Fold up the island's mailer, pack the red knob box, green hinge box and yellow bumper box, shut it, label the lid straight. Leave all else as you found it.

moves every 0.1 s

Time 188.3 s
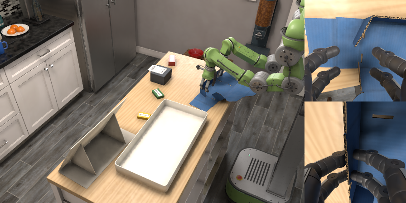C540 R600801674467593484578518440000t519491646i518503643m482498642r482485643e690765660 L584787631504599512562488578048t519532647i518469647m482468647r482532647e643743580

L516517512493502500500
L506506505
L501501500500500500500
hold
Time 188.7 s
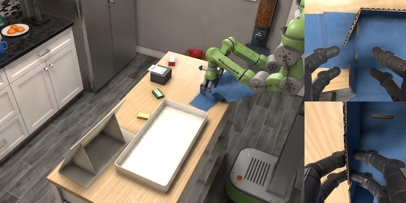C540 R600801674467593484578518440000t519491646i518503643m482498642r482485643e690765660 L588792634504600505563493577048t519532647i518469647m482468647r482532647e644744582

L502501498
Rt500525487i500478486m500479486r500519491 L508508492
L514516486t500497500i500503500m500503500r500497500
L514519486t500495500i500506500m500505500r500495500
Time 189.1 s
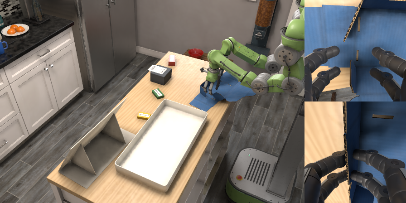C540 R600801674467593484578518440000t519491646i518503643m482498642r482485643e690765660 L591795631504600506563493577047t519532647i518469647m482469647r482532647e647746579

L509517490t500495500m500505500
L505515495t500495500i500506500m500505500r500495500
Rt500524487i500479487m500480487r500518492 L504513498t500495500i500506500m500505500r500495500
L502508499t500495500i500506500m500505500r500495500
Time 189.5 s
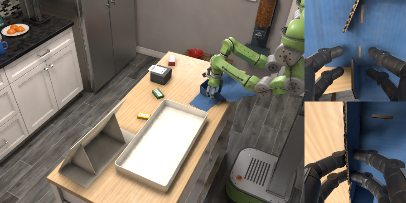C540 R600801674467593484578518440000t519491647i518503643m482498642r482485643e690765660 L594802628504600506563493577033t519525647i518476647m482475647r482526647e650749577

Lt500495500i500506500m500505500r500495500
L500500500t500495500i500506500m500505500r500495500
Lt500495500i500506500m500505500r500495500
Lt500495500i500506500m500505500r500495500
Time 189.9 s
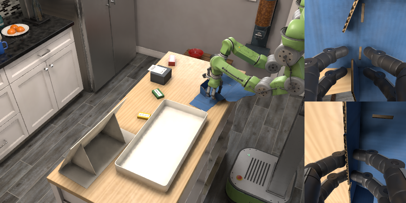C540 R600801674467593484578518440000t519491646i518503643m482498642r482485643e690765660 L594803628504600506563493577020t519519647i518483647m482480647r482520647e650750576

Lt500495500i500506500m500505500r500495500
Lt500495500i500506500m500505500r500495500
Lt500495500i500506500m500505500r500495500
Lt500495500i500506500m500505500r500495500
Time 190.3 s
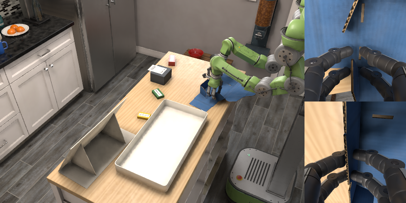C540 R600801674467593484578518440000t519491646i518503643m482498642r482485643e690765660 L594803628504600506563493577007t519512647i518490647m482486647r482514647e650750576

L500500500t500495500i500506500m500506500r500495500
L499501502t500495500m500506500r500495500
L497503505t500495500m500506500r500495500
L496504506i500502499m500505500r500495500
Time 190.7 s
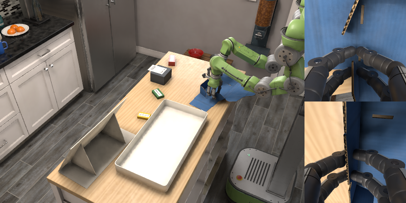C540 R600801674467593484578518440000t519491646i518503643m482498642r482485643e690765660 L593803629504600506563493577000t519507647i518494648m482492647r482509647e650750577

L497505506t500498499i500504498m500503499r500498499
L497505505t500496497i500508496m500506496r500495497
L497505505t500496498m500506497
R505511497 Lt500496498
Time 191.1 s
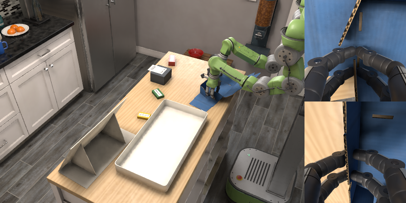C540 R600801674467593484578518440000t519491646i518503643m482498642r482485643e690765660 L592805631504600505563493577000t519507647i518494647m482493647r482508646e648750579

R506511496
R507511495
R507511495
R507511495 L501498499t500497498
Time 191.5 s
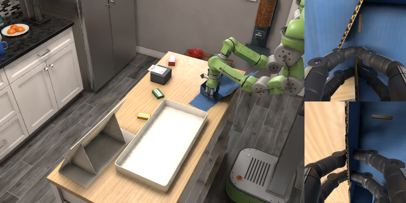C540 R600801674466593485578518440000t519491647i518503642m482498642r482485643e691766660 L591805631504600505563493577000t519507647i518495647m482493647r482509646e648750579

L502497498i500506497
L503496497
L503496497t500497499i500505498m500505498
Lt500504500i500497500m500498499r500502500
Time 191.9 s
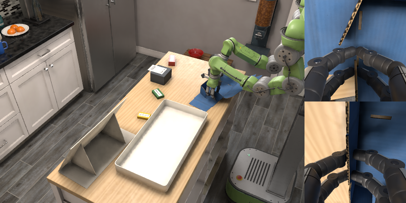C540 R601801674466593485578519440000t519491647i518503642m482498642r482485643e692766659 L592804630504600506563493577000t519507646i518495647m482493647r482509646e649750578

Lt500517501i500483501m500485500r500514501
Lt500524500i500473500m500476500r500522500
Lt500521500i500476500m500478500r500520500
hold
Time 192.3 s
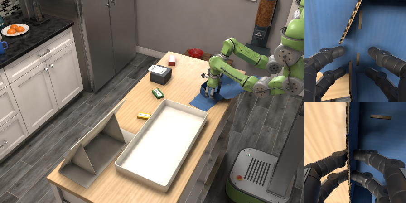C540 R601801674466593485578519440000t519491647i518503642m482498642r482485643e692766659 L592804630504600506563493577040t519529647i518473647m482474647r482526647e649750578

Lt500503500
Lm500498500
L500498500i500500499r500501500
L497491501i500501500
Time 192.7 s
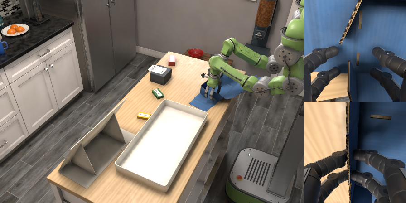C540 R601801674466593485578519440000t519491647i518503642m482498642r482485643e692766659 L592803630504600506563493577049t519532647i518468646m482468646r482532647e649750578

L494484502
L492480503
L492481503
L495488502
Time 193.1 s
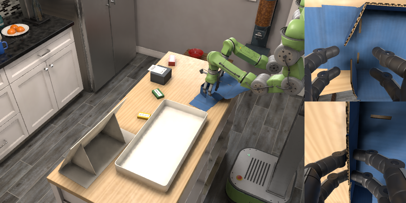C540 R601801674466593485578519440000t519491647i518503642m482498642r482485643e692766659 L589796632504600506563493577048t519532647i518468647m482468646r482532647e646747580

L498495500
hold
hold
L500508499500501500500
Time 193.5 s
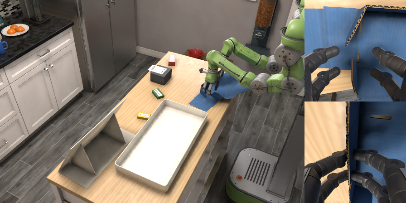C540 R601801674466593485578519440000t519491647i518503642m482498642r482485643e692766659 L588796632504600506563493577048t519532647i518468647m482468646r482532647e645746581

L499515499
L499517499
L500513499500500500500t500497500i500503500m500503500r500497500
L501507500t500495500i500505500m500505500r500495500
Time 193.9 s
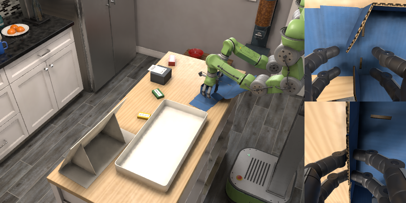C540 R601801674466593485578519440000t519491647i518503642m482498642r482485643e692766659 L588802631505600505564493577045t519531647i518470647m482469646r482531647e645748580

L502502501t500495500i500505500
L503499502t500494500i500505500m500505500r500495500
L503499502t500494500i500505500m500505500r500495500
L502500502t500494500i500505500m500505500r500495500
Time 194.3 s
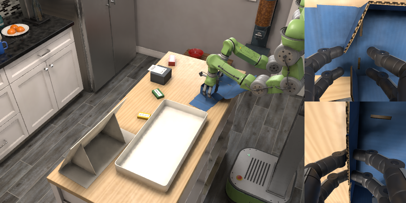C540 R601801674466593485578519440000t519491647i518503642m482498642r482485643e692766659 L589802632504600505564493577032t519523647i518476647m482475646r482525647e646749580

L502500502t500494500i500505500m500505500r500495500
Lt500494500i500505500m500505500r500495500
Lt500495500i500505500m500505500r500495500
L502499500t500494500i500505500m500505500r500495500
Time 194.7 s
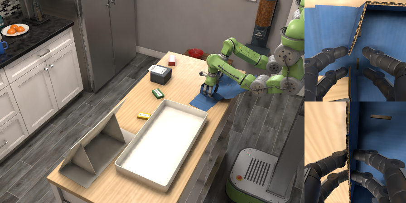C540 R601801674466593485578519440000t519491647i518503642m482498642r482485643e692766659 L589802633504600505564493577019t519516647i518481647m482481646r482519647e646749580

Lt500495500i500505500m500505500r500495500
L502500500t500495500i500505500m500505500r500495500
Lt500495500i500505500m500505500r500495500
Lt500495500i500506500m500505500r500495500
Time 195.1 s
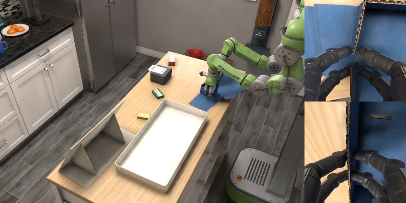C540 R601801674466593485578519440000t519491647i518503642m482498642r482485643e692766659 L590802633504600505564493577007t519510647i518487647m482486647r482513647e646749580

L502500499t500495500i500506500m500505500r500495500
Lt500495500i500506500m500505500r500495500
L501499500i500506500m500505500r500495500
Lt500500499i500501499m500505500r500495500
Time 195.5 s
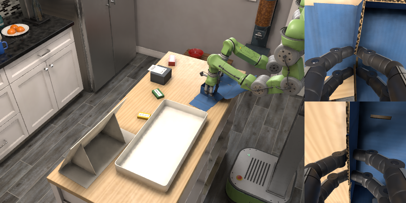C540 R601801674466593485578519440000t519491647i518503642m482498642r482485643e692766659 L590802633504600505564493577000t519507648i518490648m482491647r482508647e646749580

Lt500497498i500504498m500502499r500498499
Lt500489495i500515493m500512494r500489494
L500500500t500482491i500525487m500522487r500479487
L499502501t500478488i500531482m500528483r500473483
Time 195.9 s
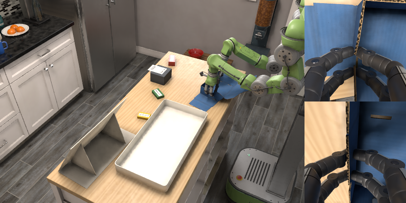C540 R601801674466593485578519440000t519491647i518503642m482498642r482485643e692766659 L590802633504600505564493577000t518505646i518492647m482493646r482506646e646749580

L498504503r500474484
L497507504r500474485
L497509504
L497511504t501480489m500526485
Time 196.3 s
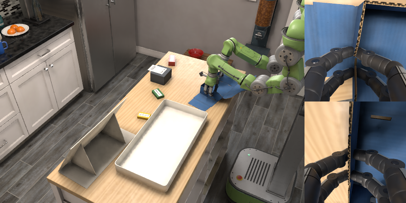C540 R601801673466593485578519440000t519491646i518503642m482498642r482485643e692766659 L589803633504600506564493577000t517504646i518492647m482493645r482506645e645749581

L496514504
L496516504
L497518502
L498520502
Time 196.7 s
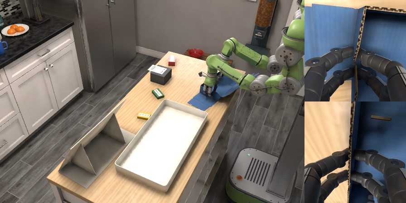C540 R602801673466593485578519440000t519491646i518503642m482498642r482485643e692766659 L588804635503600506564493577000t517504646i518492646m482493645r482506645e644750582

L498522501
L499524501
L500524500
hold
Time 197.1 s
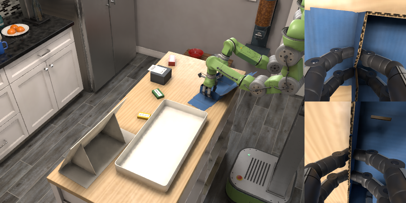C540 R602801673466593485578519440000t519491646i518503642m482498642r482485643e692766659 L587807635502600507564493577000t517505646i518493645m482493645r482506645e644751582

hold
L501520499
hold
hold
R501509499i500478487m500480487r500519491 L501518498500501500500t502477487i500531483m500529483r500471482
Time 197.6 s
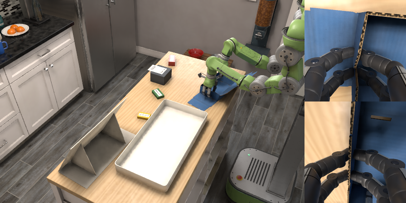C540 R602801673466593485578519440000t519491646i518503642m482498642r482485643e692766659 L587807635502600507564493577000t517505646i518493645m482493645r482506645e644751582

R501508499t500526486i500477486m500479486r500520491 L502517498503501503500t502476486i500532481m500531481r500469481
R501506499 L501515498504500504500t502476485i500533480m500531480r500469480
R502505498 L501513498505500504500
R502504498 L501511499505500505500
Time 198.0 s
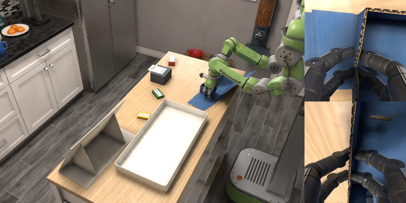C540 R602801673467593485578518440000t519491646i518503643m482498642r482485643e692766659 L587807635495599514565493576000t517505646i518493645m482494645r482506645e649753578

R501503499 L501510499505500505500
R498502501499499498500 L501509500503498503500
R495502503499497499500i500476484m500479485r500520490 L500508502501496501500
R492503505499494499500 L500508504500494500500
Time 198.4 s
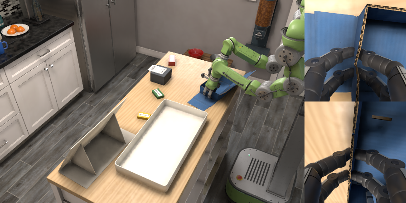C540 R601801674468593484579517441000t519492646i518504643m482498642r482485643e690765660 L587807635490598518563492577000t517505646i518493645m482494645r482506645e652755575

R489502507499493499500 L500509505500493500500
R488502508499492499500t499524486i500474483m500478484 L500509505500492500500
R488502509500492500500 L500508505500492499500
R488502508500493500500 L500508504500492499500
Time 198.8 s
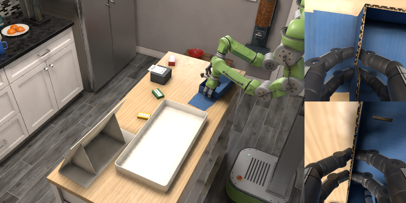C540 R597801676471593480585516451000t519492646i518505643m482498642r482485643e684763663 L587807638488598518555492583000t517505646i518493645m482494645r482506645e652755576

R489502507500493500500 L501508504499493499500
R491502505499494500500 L501508503499494500500
R493502504500496500500 L501509503500495500500
R496502503500498500500
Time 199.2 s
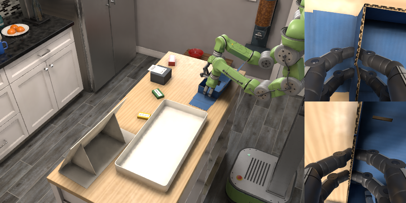C540 R593801679472593477589516458000t519492646i518505643m482498642r482485643e680761665 L587807639486598516547492588000t517505646i518493645m482494645r482506645e651755577

Rt500518491i500479488m500483489r500515494 L501510500
Rt500506497i500492496m500494496r500505498 L501511499
Rt500499500i500500501m500501500r500499500 L501512499
Rt500499500i500501500r500499500
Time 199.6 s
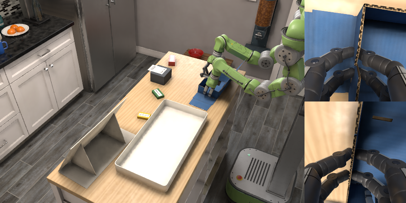C540 R593801679472593477589516458000t519491646i518506644m482500643r482484643e679761666 L587807640486598517547492588000t517505646i518493645m482494645r482506645e651755577

Rt500498500i500501500m500501500r500499500
Rt500498500i500502500m500502500r500498500
R499499501499500499500t500493500i500506501m500508501r500493501
R500483504498502496500t500487500i500516502m500522503r500485502
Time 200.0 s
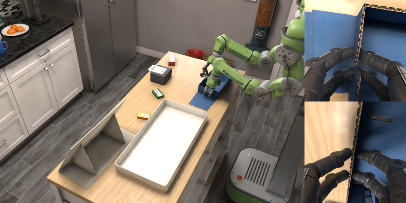C540 R593801679473593477590516458005t519488647i518509644m482503643r482481643e679761666 L587807640486598517547492588000t517505646i518493645m482494645r482506645e651756577

R503466509497504493500t500483500i500520502m500526503r500480503
R510466519496503493500i500517501
R517476527496500495500t500493500i500510501m500512501r500492501
R523485534497498496500r500499500
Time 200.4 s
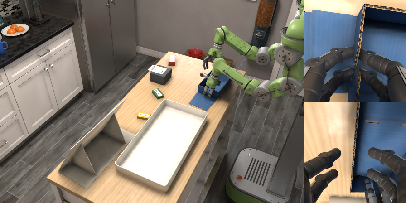C540 R597789686479594473589507455041t519471647i518528646m482527646r482463646e675756671 L587807640486598517547492588000t517505646i518493645m482494645r482506645e651756577

R525489535498497497500r500502500
R517494523r500504500
R506499509r500504500
R500501501500499499500r500505500
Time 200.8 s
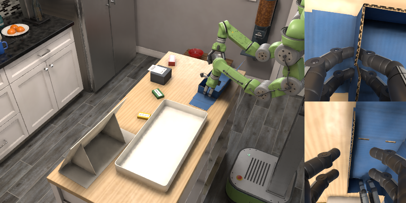C540 R605786695482594471590504457043t519470647i518530647m482529646r482465646e677753675 L587807640485598517547492588000t517505646i518493645m482494645r482506645e651756577

Rr500505500
R499500500
Rr500502500
hold
R499501501
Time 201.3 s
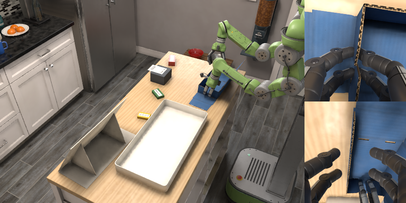C540 R604786695483594471591503458043t519470647i518530647m482529646r482470646e676753675 L587807640486598517547492588000t517505646i518493645m482494645r482506645e651756577

hold
R499501500
R499501500
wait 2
R511508517500502500500
R522517532500504500500
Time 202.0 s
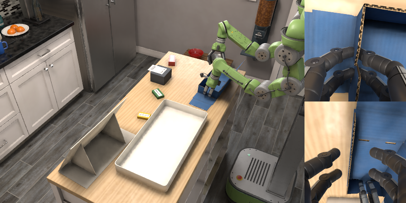C540 R606788698483594471590503457043t519470647i518530647m482529646r482470646e677753675 L587807640486598517547492588000t517505646i518493645m482494645r482506645e651756577

R520525529500504500500
R511528516500502500500
R502531504
R499531496 L501511498
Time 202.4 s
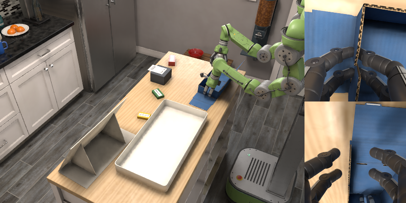C540 R612799706481594471589503454043t519470647i518530647m482529646r482470646e681757677 L587807640485598517547492588000t517505646i518493645m482494645r482506645e651756577

R508521490
R519510486
R521502480
R517501473
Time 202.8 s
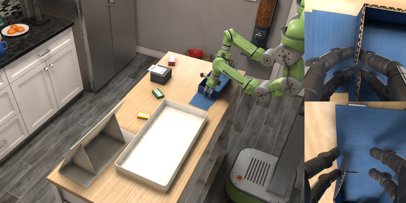C540 R617804700481594472588504453043t519470647i518530647m482529646r482468647e688761671 L587807640486598517547492588000t517505646i518493645m482494645r482506645e651756577

R508500469
R499500468r500503500
R488498470
R480497474
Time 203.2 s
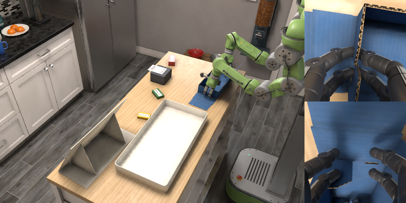C540 R618804688481594472588504453043t519470647i518530647m482529646r482469647e692763665 L587807640486598517547492588000t517505646i518493645m482494645r482506645e651756577

R473497481r500503500
R470498488
R479499494
R493500499r500498500
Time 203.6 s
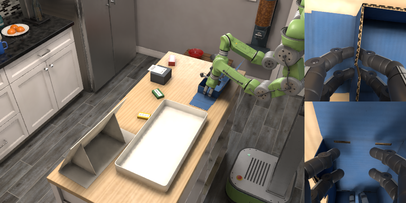C540 R608803682482594471589503454043t519470647i518530647m482529646r482474647e686762666 L587807640486598517547492588000t517505646i518493645m482494645r482506645e651756577

R513501504r500496500
R526502509
R529504516r500496500
R526504523
